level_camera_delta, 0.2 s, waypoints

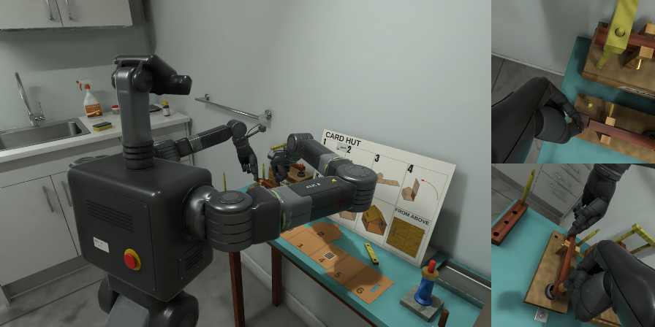R 103 539 1017, -1 100 2, -46 -2 89, 0, tips 21 44 80, 18 42 122, 6 44 74, -10 40 66, -22 39 60. L 18 563 1128, 20 79 -58, -19 -55 -82, 0, tips 15 -35 125, 18 -45 122, 6 -44 75, -10 -40 66, -21 -39 59. Base. Camera 623, -2 41 91, 100 5 0

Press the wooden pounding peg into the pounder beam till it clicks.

R501517496498500499500t500501500i499508503m500500500r500500500l500500501 L499519498499500501501t500497499i497481506m499500500r500501500l500500500 B500500500
